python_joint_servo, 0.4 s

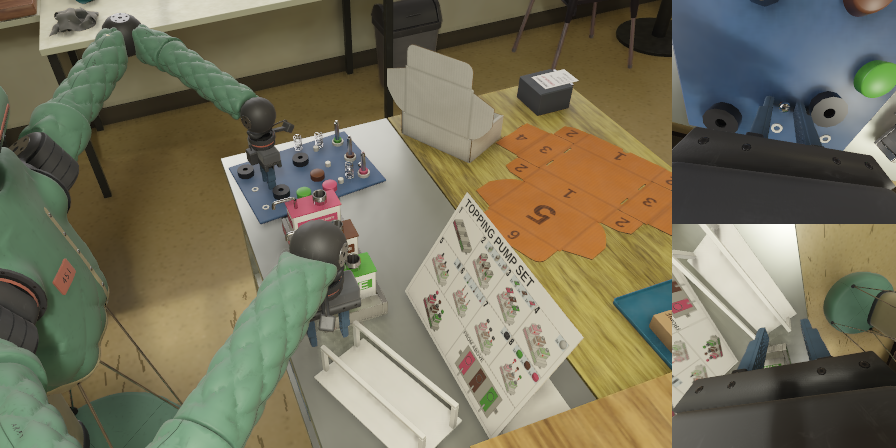R joints 119 59 -108 121 -74 89 -41, 639 -280 202, 0 0 -100, -99 -17 0, 46. L joints 115 76 -123 129 89 -80 70, 567 402 21, 0 0 -100, 33 -95 0, 29. Torso joints 520. Camera 597 -959 1082, 8 73 -68, 99 -16 -6
right.servo_j([2.082, 1.036, -1.881, 2.107, -1.291, 1.556, -0.709])
right.gripper.move(0.046)
left.servo_j([2.015, 1.331, -2.143, 2.250, 1.562, -1.393, 1.223])
left.gripper.move(0.029)
torso.move(0.520)

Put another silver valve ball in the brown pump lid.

left.servo_j([2.014, 1.330, -2.143, 2.249, 1.563, -1.392, 1.223])
left.gripper.move(0.012)
